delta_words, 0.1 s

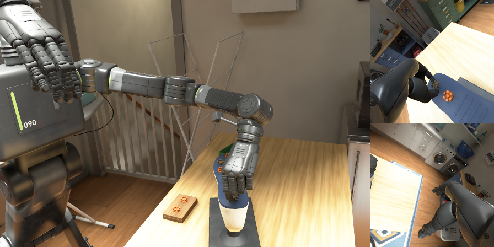R -231 121 526, 0 100 0, 78 0 -62, 96, tips 15 -12 123, 21 106 124, 4 106 125, -13 107 122, -28 104 102. L 95 462 693, 1 100 0, 53 0 85, 7, tips 15 -31 124, 15 -63 125, 7 -44 70, -10 -40 62, -21 -40 56. Base. Camera 1480, -2 35 94, 100 6 0

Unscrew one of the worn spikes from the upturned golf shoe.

R right 0 tipaway 0t500500500 L left 1 down 1 away 1 ccw 15 close 7t501489497i502512497m500500497r500500497l500500498 B500500500
